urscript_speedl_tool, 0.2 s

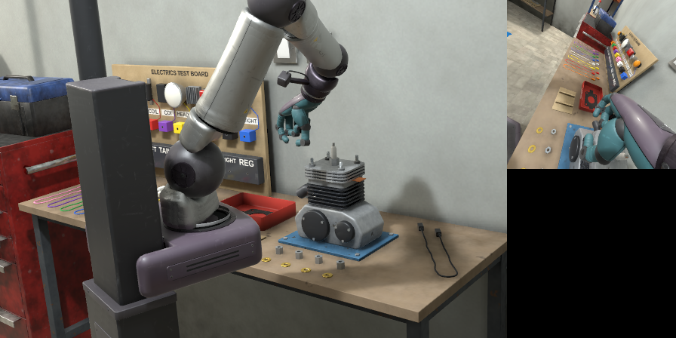R 63 391 1619, -7 100 -4, -53 0 85, 21, tips 17 22 106, 17 72 107, 6 43 74, -10 40 66, -21 39 60. Base. Camera 1451, -2 26 97, 100 7 0

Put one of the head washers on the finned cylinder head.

speedl(in_tool([0.183, 0.004, 0.119, 0.00, -0.20, 0.33]), a=5)
rq_move(200)
set_thumb([0.000, 0.000, 0.000])
set_index([0.000, 0.000, 0.000])
set_middle([0.000, 0.000, 0.000])
set_ring([0.000, 0.000, 0.000])
set_little([0.000, 0.000, 0.000])
set_base([0.000, 0.000, 0.00])
